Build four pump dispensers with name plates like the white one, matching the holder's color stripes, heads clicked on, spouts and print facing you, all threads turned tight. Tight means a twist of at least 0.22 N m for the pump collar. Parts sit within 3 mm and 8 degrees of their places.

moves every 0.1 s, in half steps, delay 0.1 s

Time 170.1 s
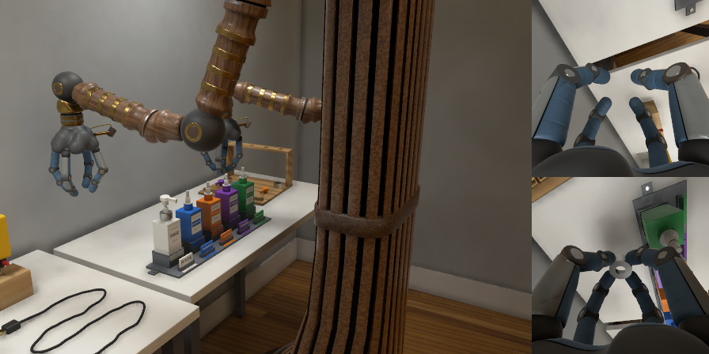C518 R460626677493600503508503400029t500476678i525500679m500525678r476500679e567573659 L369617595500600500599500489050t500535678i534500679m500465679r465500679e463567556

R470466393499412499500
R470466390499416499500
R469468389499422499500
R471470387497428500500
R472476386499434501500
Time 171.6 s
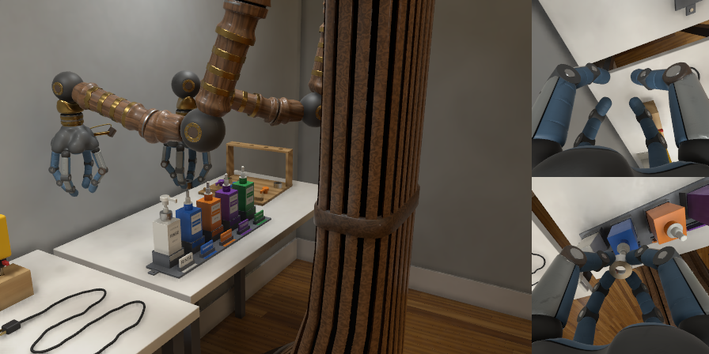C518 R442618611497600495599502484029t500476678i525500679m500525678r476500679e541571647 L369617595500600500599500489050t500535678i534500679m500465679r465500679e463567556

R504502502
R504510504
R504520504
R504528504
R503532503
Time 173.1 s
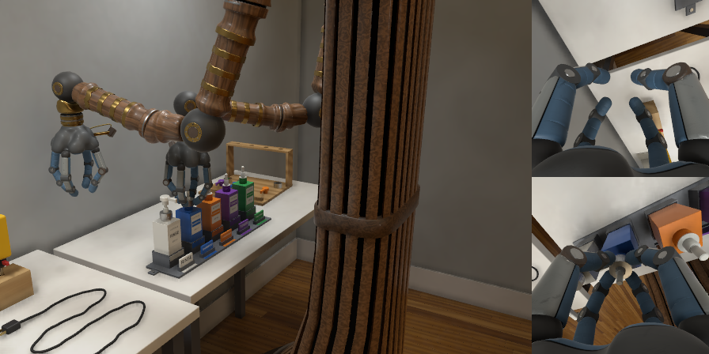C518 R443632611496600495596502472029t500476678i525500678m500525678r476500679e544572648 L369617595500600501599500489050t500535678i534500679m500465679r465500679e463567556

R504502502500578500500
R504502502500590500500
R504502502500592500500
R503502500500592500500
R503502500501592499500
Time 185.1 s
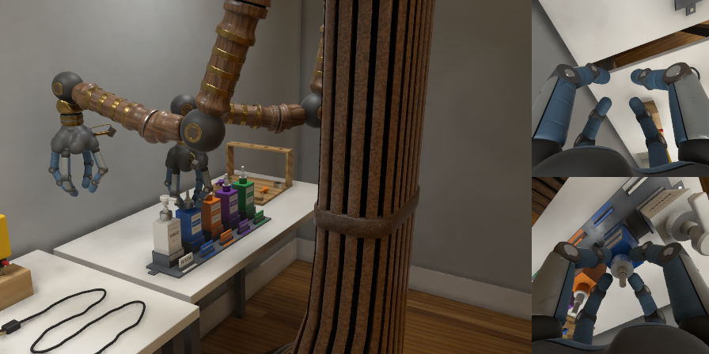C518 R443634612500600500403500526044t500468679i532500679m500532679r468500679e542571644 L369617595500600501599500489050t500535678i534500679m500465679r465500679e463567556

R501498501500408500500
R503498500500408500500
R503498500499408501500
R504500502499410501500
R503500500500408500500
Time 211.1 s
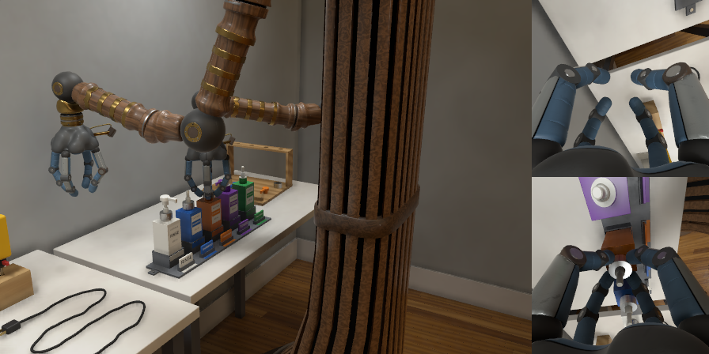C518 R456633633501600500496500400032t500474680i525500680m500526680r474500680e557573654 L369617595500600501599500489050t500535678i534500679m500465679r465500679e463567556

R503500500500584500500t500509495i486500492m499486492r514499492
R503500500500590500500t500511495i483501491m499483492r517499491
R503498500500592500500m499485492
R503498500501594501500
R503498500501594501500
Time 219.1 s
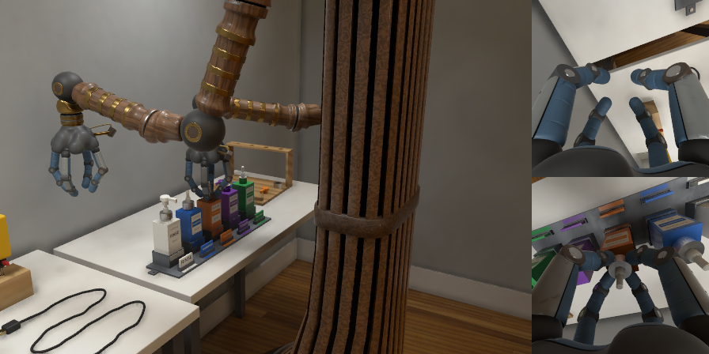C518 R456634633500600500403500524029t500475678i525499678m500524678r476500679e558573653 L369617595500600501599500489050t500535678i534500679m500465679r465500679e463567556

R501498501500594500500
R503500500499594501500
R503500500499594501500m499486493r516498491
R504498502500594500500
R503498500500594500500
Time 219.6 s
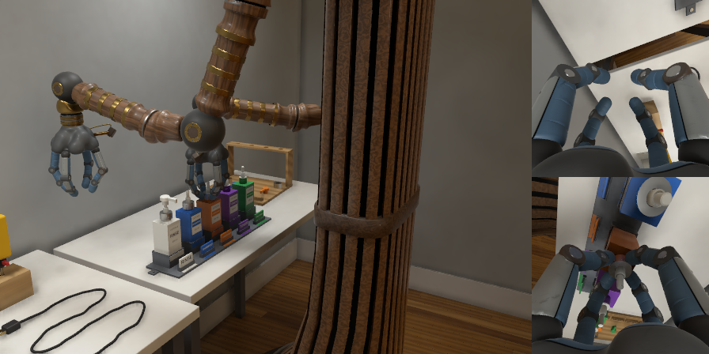C518 R456635633500600500459500591029t500475678i525499678m500524678r476500679e558573653 L369617595500600501599500489050t500535678i534500679m500465679r465500679e463567556

R503498500500594500500
R503498500500594500500
R501498501500594500500i484506492m493485493r515492493
R503498500500580500500i485511493m489486493r516487492
R503498500500562500500i486514493m488486493r515484492
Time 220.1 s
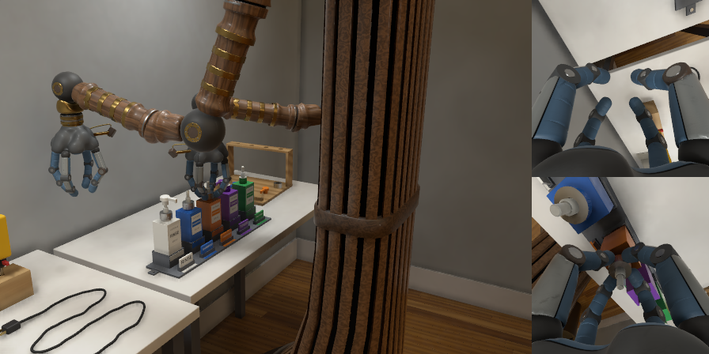C518 R456635633500600500542500591029t500475678i523493678m506523678r477505678e558573653 L369617595500600501599500489050t500535678i534500679m500465679r465500679e463567556

R503500500501538501500
Rt500511495i487514493m487486493
R503498500500504500500
Ri487514493m486487492
Rt501509495i489511494m489488494r515488493
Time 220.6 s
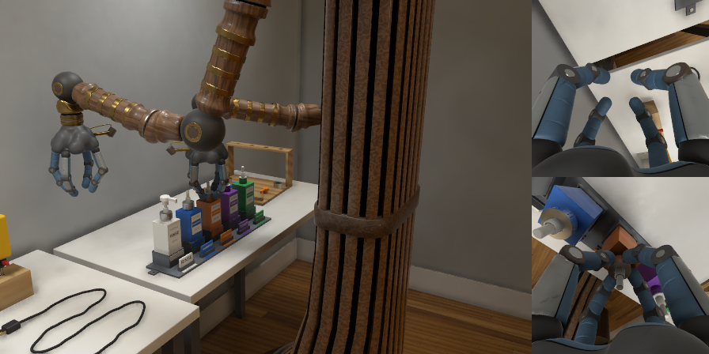C518 R456635633500600500556499583028t500475678i523496678m505523678r476506678e558573653 L369617595500600501599500489050t500535678i534500679m500465679r465500679e463567556

R506500500499502501500t500504498i495504498m496495498r506496497
R504500499499500501500t500501500i501496501m502501501r500501500
R503498500500498500500t500500499i502496501m501502501r499500500
R503496500500494500500t500500499i502496500m501503500r498500500
R501494501500478500500t500499499i502496499
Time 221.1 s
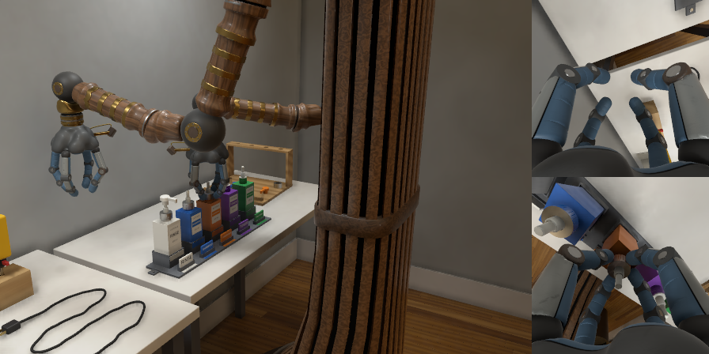C518 R456634633500600500553500585033t500472679i525499679m506524679r474507679e558573653 L369617595500600501599500489050t500535678i534500679m500465679r465500679e463567556

R501492501500458500500t500496500i505496499m499505500r495499500
R503490500500438500500t500495500i506500500m497507500r494496500
R503490500500420500500i505502500m496506500r495495500
R503490500500412500500i503503501m496504501
R503488500500410500500i502502501r499497500
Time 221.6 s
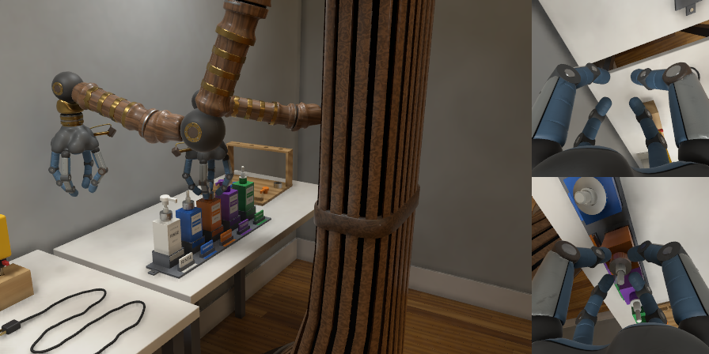C518 R456632633500600500492500600045t500467678i531498678m502531678r468502679e558573653 L369617595500600501599500489050t500535678i534500679m500465679r465500679e463567556

R501488501500410500500
R501490501500412500500i501501500
R503490500500412500500
R503488500500410500500
R503488503500410500500
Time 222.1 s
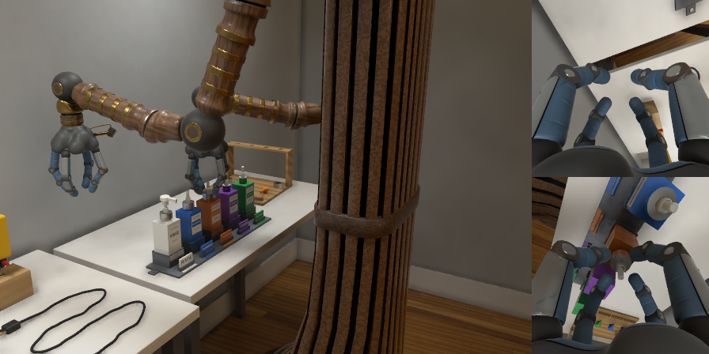C518 R456629633500600500419500558046t500467678i533500679m500533679r467500679e557573653 L369617595500600501599500489050t500535678i534500679m500465679r465500679e463567556

R503490503500410500500
R503490500500410500500
R503490500500410500500
R503490500500410500500
R503488500500410500500
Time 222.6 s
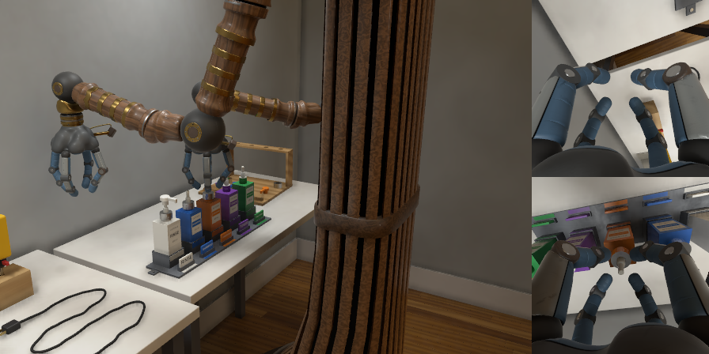C518 R456627633500600500403500475046t500467678i533500679m500533679r467500679e557573653 L369617595500600501599500489050t500535678i534500679m500465679r465500679e463567556

R503488500500412500500
R503490500500412500500
R503490500500410500500
R501488501500410500500
R501488501500410500500
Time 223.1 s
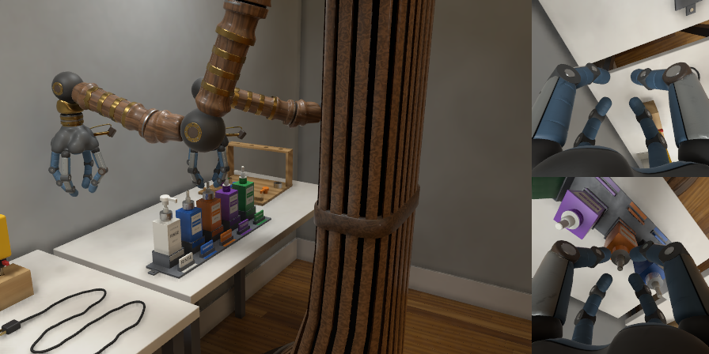C518 R456624633500600500457500410046t500467678i533500679m500533679r467500679e556573653 L369617595500600501599500489050t500535678i534500679m500465679r465500679e463567556

R503490500500410500500
R503490500500412500500
R503490500500412500500
R503490500500414500500
R503490500500422500500
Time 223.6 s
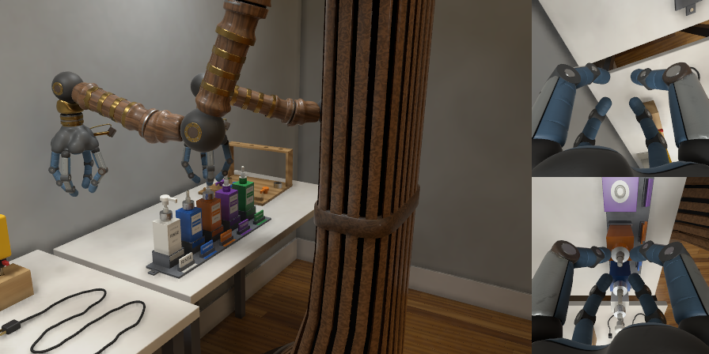C518 R456621633501600500540500408046t500467678i533500679m500533679r467500679e555573653 L369617595500600501599500489050t500535678i534500679m500465679r465500679e463567556

R504482510500450503500
R504476524500480503500
R503480558500506500500
R499490592500526500500
R498506612501536501500
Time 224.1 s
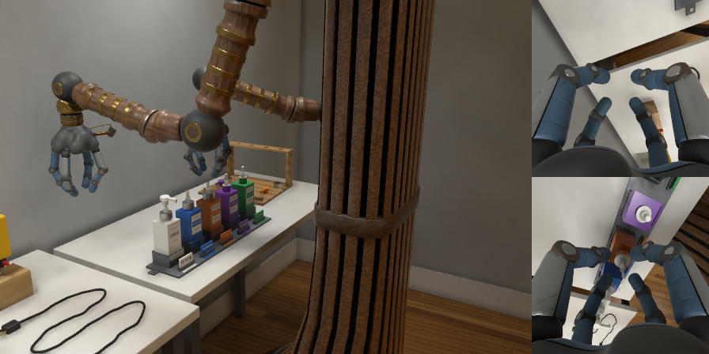C518 R455617645500600500553500415046t500467678i533500679m500533679r467500679e556573654 L369617595500600501599500489050t500535678i534500679m500465679r465500679e463567556

R498520617501538501500
R500528619501542501500
R502532616503546503500
R504534615504550504500
R504536615504554502500
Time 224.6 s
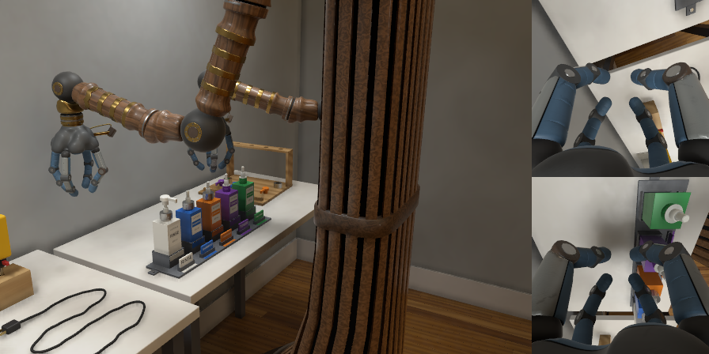C518 R455625678498600501513501401046t500467678i533500679m500532679r467500679e557573656 L369617595500600501599500489050t500535678i534500679m500465679r465500679e463567556

R502536616504558502500
R502536616504560502500
R504536615504560502500
R503536613506560503500
R503536613507556502500
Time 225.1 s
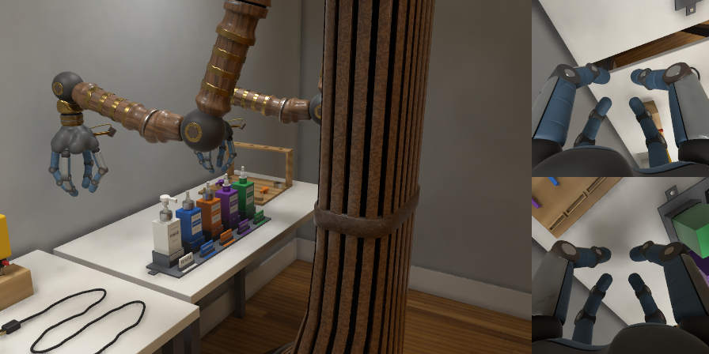C518 R455636710499600504457503410046t500467678i533500679m500532679r467500679e549572660 L369617595500600501599500489050t500535678i534500679m500465679r465500679e463567556

R503536613506554500500
R501536615504550502500
R501536615504546502500e434484532
R504536615506540500500
R503536610506536500500
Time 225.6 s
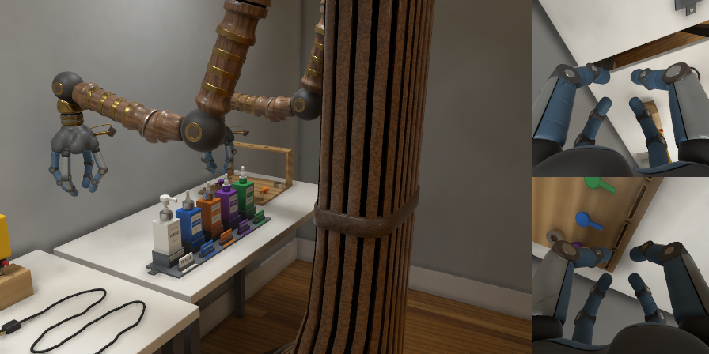C518 R456646742502600506421505438046t500467678i533500679m500532679r467500679e533568669 L369617595500600501599500489050t500535678i534500679m500465679r465500679e463567556

R504536609503532500500
R504534603503526500500
R510530587506518500500
R514528564506512500500
R517526547503506500500
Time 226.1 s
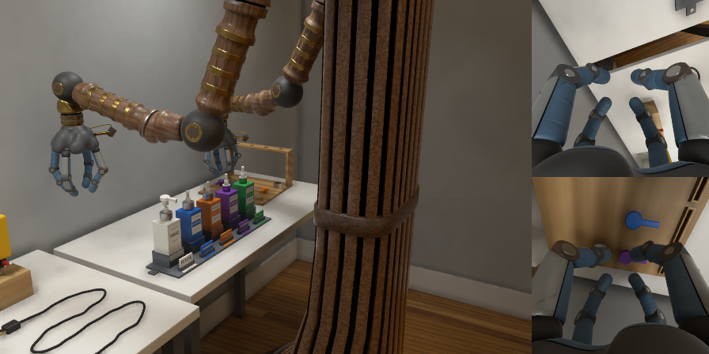C518 R458657768504600507410507458046t500467678i533500679m500532679r467500679e519561684 L369617596500600500599500489050t500535678i534500679m500465679r465500679e464567556

R519524537
R514516523
hold
R501498499
hold
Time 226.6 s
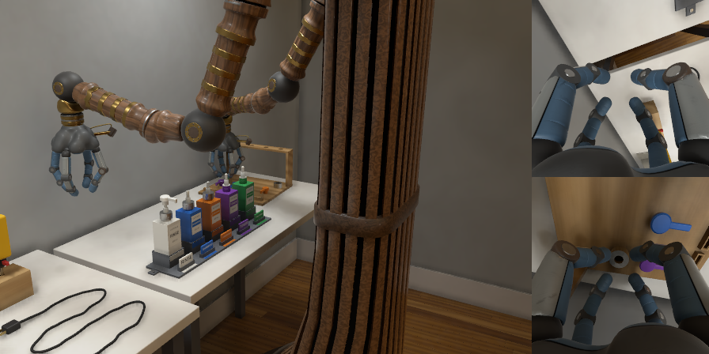C518 R461660774504600507409507458046t500467678i533500679m500532679r467500679e518558689 L369617596500600500599500489050t500535678i534500679m500465679r465500679e464567556

hold
hold
hold
R500498497
hold
hold
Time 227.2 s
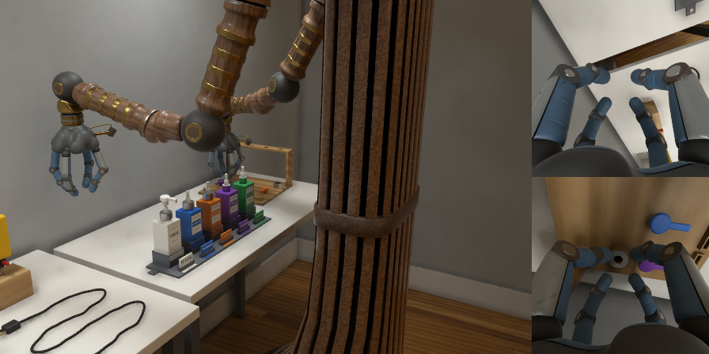C518 R460660774504600507409507458046t500467678i533500679m500532679r467500679e518559688 L369617596500600500599500489050t500535678i534500679m500465679r465500679e464567556

hold
R503504500
R503514500
R504520502
R506522503
R504522504
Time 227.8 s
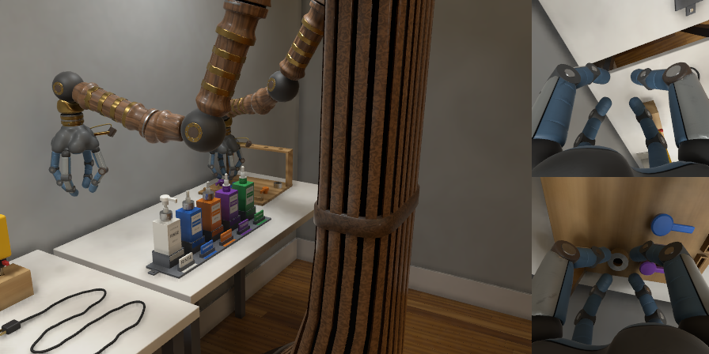C518 R461664774504600507409507458046t500467678i533500679m500532679r467500679e517557691 L369617595500600500599500489050t500535678i534500679m500465679r465500679e464567556

R504518502
R503510500
hold
hold
Rm499501500
hold
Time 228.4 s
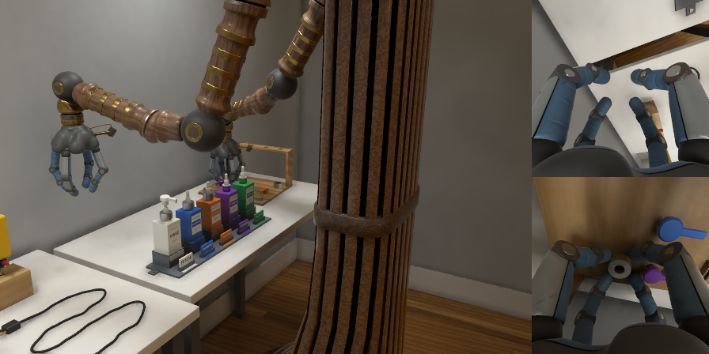C518 R461668775504600507409507458046t500467678i533500679m500532679r467500679e516556692 L369617595500600500599500489050t500535678i534500679m500465679r465500679e464567556

Rt500504500i495500500m499495500r505500500
hold
Rt500504500i495500500m499495500r505500500
Rt500504501i495500500m500494500r505500500
Rt500504501i495500500m500494500r505500500
Rt500505500i495500500m500494500r505500500
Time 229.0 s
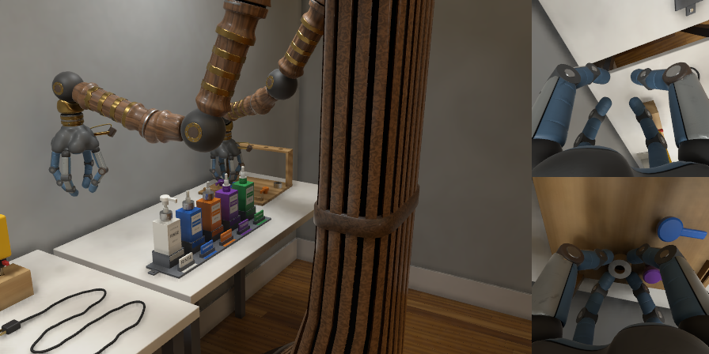C518 R461668775504600507409507458033t500473680i526500679m500526680r474500679e516556692 L369617595500600500599500489050t500535678i534500679m500465679r465500679e463567556

Rt500502498i497500498m500496498r503500498
Rt500506496i492500495m500491495r509500495
Rt500510495i486500493m500486492r514500493
R501498499t500511495i485500492m500485492r515499492
R500490497i485501493
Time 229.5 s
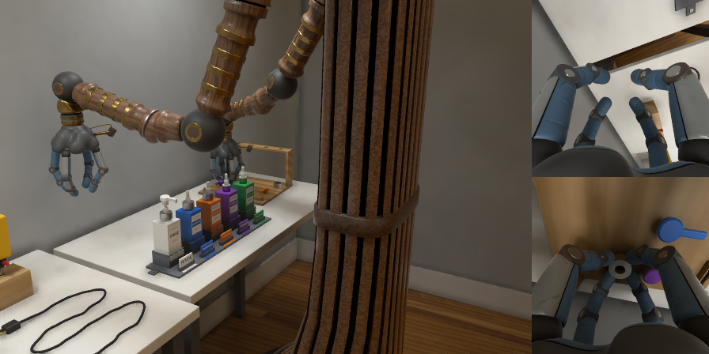C518 R461668775504600507409507458030t500475679i525499678m500524679r476500678e516556692 L369617596500600500599500489050t500535678i534500679m500465679r465500679e463567556

R499476496r514499493
R497464491
R495458486
R489458471
R480458456500498500500
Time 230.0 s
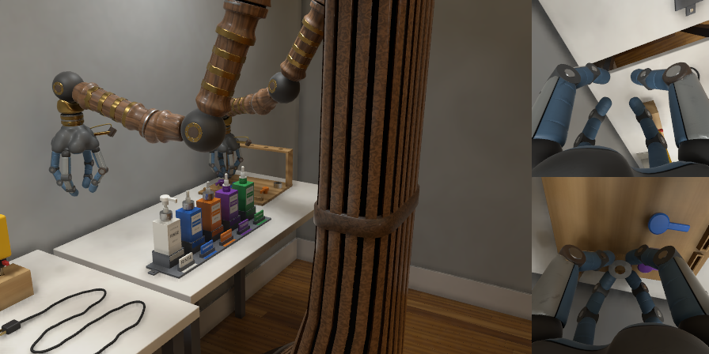C518 R459659771504600508409507458030t500475678i525500678m500524679r476500678e519560686 L369617596500600500599500489050t500535678i534500679m500465679r465500679e464567556

R480458439500490500500
R488456420500478500500
R498456405497464500500
R507454397497456500500
R513456391497448500500
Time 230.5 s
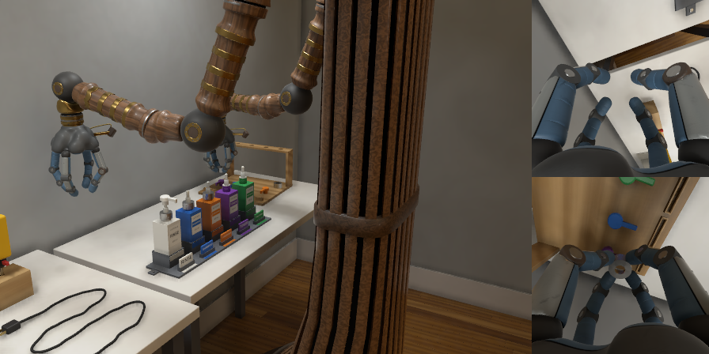C518 R456646749502600509423507437030t500475678i525500678m500524679r476500678e532568671 L369617595500600500599500489050t500535678i534500679m500465679r465500679e463567556

R514458390497440500500
R514460390497434500500
R516460391497428500500
R517460390497422497500
R517460390497416497500
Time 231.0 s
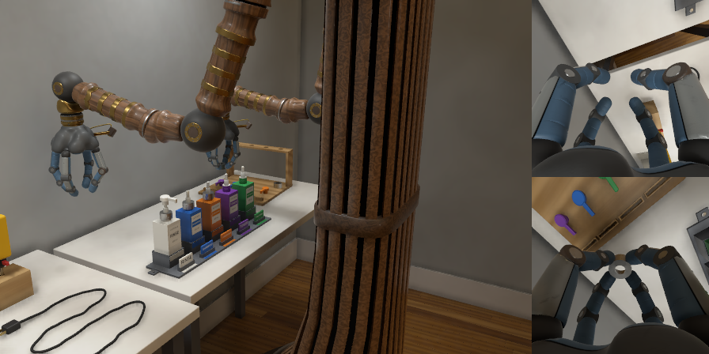C518 R460635718497600508477507403030t500475678i525500678m500524679r476500678e552573660 L369617595500600500599500489050t500535678i534500679m500465679r465500679e463567556

R517460390496414498500
R517458390497416500500
R517458390499420499500m498485493r513498494
R517460390497426497500
R516462391497432497500
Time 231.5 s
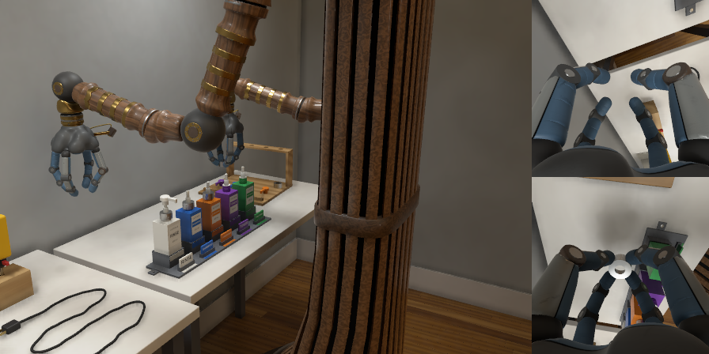C518 R464623688494600503551506414030t500475679i525500678m500524679r475500679e567573655 L369617595500600500599500489050t500535678i534500679m500465679r465500679e463567556

R517464390499440499500
R516470391497448500500
R514480396497456500500e514498506
R514492410499466499500
R509504434499476499500
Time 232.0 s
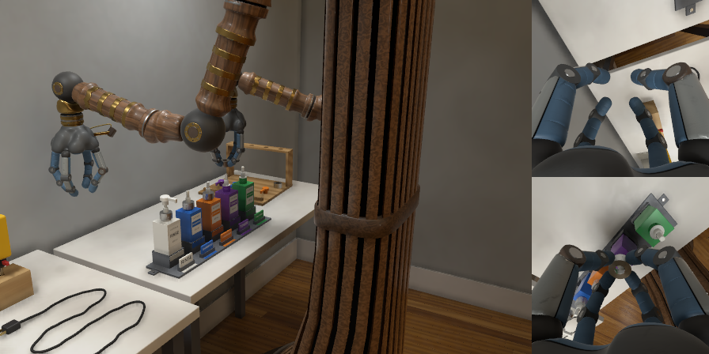C518 R468616659493600501584506447030t500475679i525500678m499524679r475500679e574572655 L369617595500600501599500489050t500535678i534500679m500465679r465500679e463567556

R504508460499486499500
R503504483
R503500497497500500500
hold
Rm500485492r514499493
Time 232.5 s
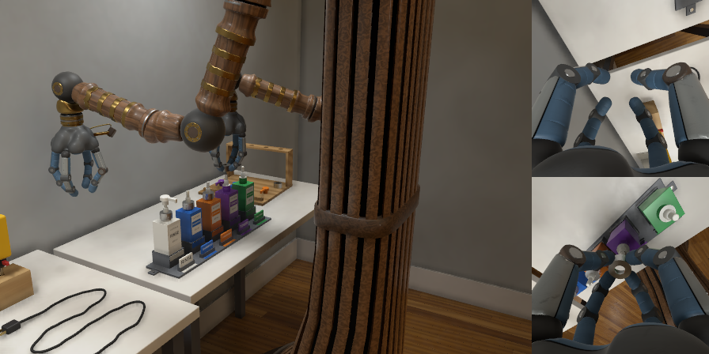C518 R468618654494600499588505452030t500475679i525500678m499524679r475500679e574572655 L369617595500600501599500489050t500535678i534500679m500465679r465500679e463567556

hold
hold
R504500502
hold
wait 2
R504508502500500503500
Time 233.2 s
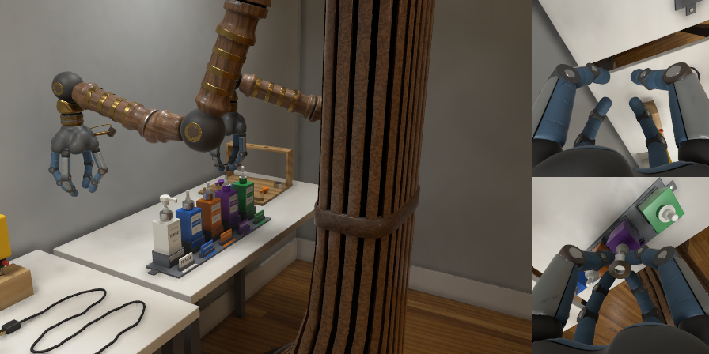C518 R468618654494600499587505452030t500475679i525500678m500524679r475500679e574572655 L369617595500600501599500489050t500535678i534500679m500465679r465500679e463567556

R506516503
R506524503499500501500
R503530500
R503534500
R503536500
